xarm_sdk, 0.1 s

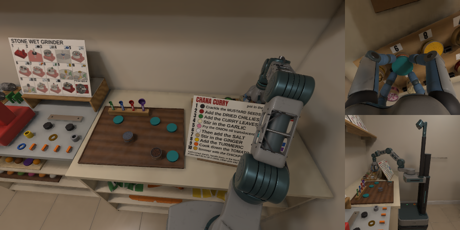R 666 -210 935, 0 0 -100, 90 43 0, 51, tips 0 -35 157, 35 0 157, 0 35 157, -35 0 157. Base. Head 5 48. Camera 19 170 1565, 67 6 -74, 9 -100 0
arm.set_servo_cartesian([665.8, -210.2, 934.8, 180.0, -0.2, 115.5])
arm.set_gripper_position(270)
arm.move_thumb(0.0, -35.0, 156.7)
arm.move_index(35.0, 0.0, 157.0)
arm.move_middle(0.0, 34.9, 157.0)
arm.move_ring(-34.9, 0.0, 156.5)
base.move(0.0, 0.0, 0.0)
head.move(5.1, 48.0)

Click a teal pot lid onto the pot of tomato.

arm.set_servo_cartesian([665.7, -210.7, 939.7, 179.9, 0.0, 115.5])
arm.set_gripper_position(193)
arm.move_thumb(0.0, -22.6, 152.8)
arm.move_index(13.3, -1.0, 149.1)
arm.move_middle(0.0, 13.1, 148.9)
arm.move_ring(-13.4, -1.0, 147.9)
head.move(5.0, 47.9)
